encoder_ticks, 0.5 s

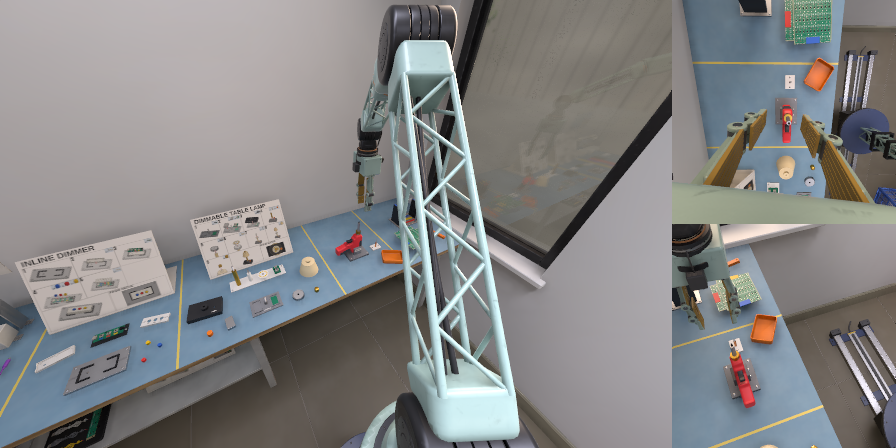R joints 26 44 82 -1 55 -107, 827 -393 304, -2 -1 -100, -99 14 2, 69. Torso joints 221. Camera 58 169 866, 71 -38 -59, -47 -88 0
2342,2552,2979,2032,2669,834,69,221

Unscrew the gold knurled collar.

2338,2581,2977,2046,2634,836,69,221
